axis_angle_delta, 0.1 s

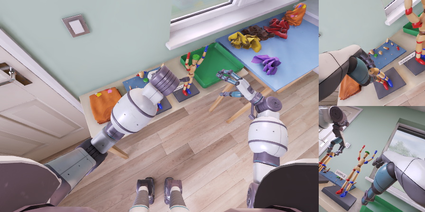R 592 -353 899, 56 66 -50, 33 38 87, 119, tips 21 -14 152, 30 130 154, 6 130 154. L 541 17 917, 1 3 -100, -91 -41 -2, 21, tips 21 -36 153, 33 -78 154, 9 -78 154. Base. Camera 123 0 1506, 47 0 -88, 1 -100 0

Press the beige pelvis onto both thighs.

right position: 0.0 0.0 0.0; thumb: 0.0 0.0 0.0; index: 0.0 0.0 0.0; middle: 0.0 0.0 0.0
left position: 0.0 0.1 -0.3; rotation: -0.09 0.99 0.14 0.1; gripper: 0.6; thumb: 0.4 -2.9 -0.9; index: -0.2 1.7 -0.6; middle: -0.1 1.3 -0.5
base: 0.0 0.0 0.0
